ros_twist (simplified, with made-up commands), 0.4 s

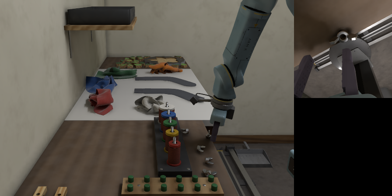R 398 -184 31, 12 -4 -99, -33 -94 0, 48. Base. Camera 635 700 444, -1 -95 -32, -100 1 0

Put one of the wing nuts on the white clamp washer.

twist: {linear: {x: 0.022, y: -0.069, z: 0.024}, angular: {x: 0.11, y: 0.24, z: 0.00}}
gripper: {position: 0.048}
cmd_vel: {linear: {x: 0.000, y: 0.000}, angular: {z: 0.000}}
